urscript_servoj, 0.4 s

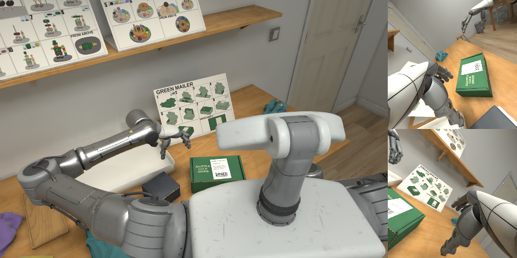R joints 35 68 -79 138 -30 -71 99, 524 -195 1007, 57 8 -82, 81 12 57, 99, tips 9 -7 133, 25 109 135, 6 109 135, -12 109 131. L joints 50 67 -52 121 79 -49 0, 592 185 1018, 4 -8 -100, -47 88 -9, 99, tips 9 6 134, 25 -109 135, 6 -109 136, -11 -109 131. Torso joints 784. Base. Camera -227 169 1780, 78 -6 -62, -9 -100 -2
servoj([0.6126, 1.1882, -1.3703, 2.4159, -0.5174, -1.2356, 1.7314]) # right
rq_move(11) # right
set_thumb([0.009, -0.007, 0.133]) # right
set_index([0.025, 0.109, 0.135]) # right
set_middle([0.006, 0.109, 0.135]) # right
set_ring([-0.012, 0.109, 0.131]) # right
servoj([0.8682, 1.1625, -0.9114, 2.1155, 1.3759, -0.8601, 0.0033]) # left
rq_move(12) # left
set_thumb([0.009, 0.006, 0.134]) # left
set_index([0.025, -0.109, 0.135]) # left
set_middle([0.006, -0.109, 0.136]) # left
set_ring([-0.011, -0.109, 0.131]) # left
set_torso([0.784])
set_base([0.000, 0.000, 0.0000])

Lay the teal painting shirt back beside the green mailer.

servoj([0.6128, 1.1884, -1.3700, 2.4147, -0.5165, -1.2333, 1.7320]) # right
set_middle([0.006, 0.109, 0.136]) # right
servoj([0.8690, 1.1618, -0.9120, 2.1142, 1.3766, -0.8611, 0.0024]) # left
set_thumb([0.009, 0.007, 0.134]) # left
set_index([0.025, -0.109, 0.136]) # left
set_middle([0.006, -0.108, 0.135]) # left
set_ring([-0.011, -0.108, 0.132]) # left
set_base([0.049, -0.074, 0.0387])
